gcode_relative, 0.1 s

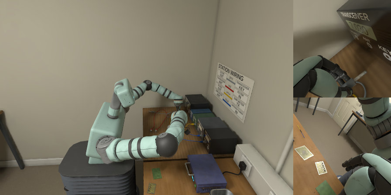R 422 -157 169, 6 -16 -98, -94 -34 0, 81, tips 13 -10 103, 18 89 104, 3 90 105. L 626 484 55, 14 2 -99, 5 -100 -1, 9, tips 12 -28 105, 20 -49 106, 6 -50 105. Base. Camera 316 -837 822, 1 91 -42, 100 -3 -4

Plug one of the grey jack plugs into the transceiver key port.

T2 G91 G1 X1.1 Y0.3 Z-1.3 A0.0 B0.1 C-0.5 S0.0
